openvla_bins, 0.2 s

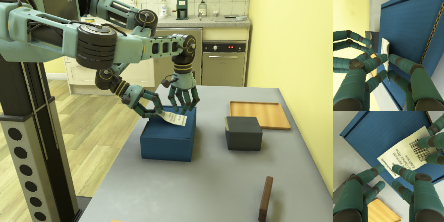R 60 -11 972, 4 90 43, -68 -29 67, 13, tips 19 -14 131, 19 14 131, -19 15 131, -19 -15 131. L -30 0 997, 85 52 8, -52 79 34, 0, tips 18 7 131, 19 -8 130, -19 -8 131, -19 6 130. Base. Camera 549, -3 -90 -43

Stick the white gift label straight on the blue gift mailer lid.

128 141 135 127 129 127 29 128 128 128 128 128 128 128 128 128 128 128 128 128 128 128 128 127 129 0 128 128 128 128 128 128 128 128 128 128 128 128 128 128 128
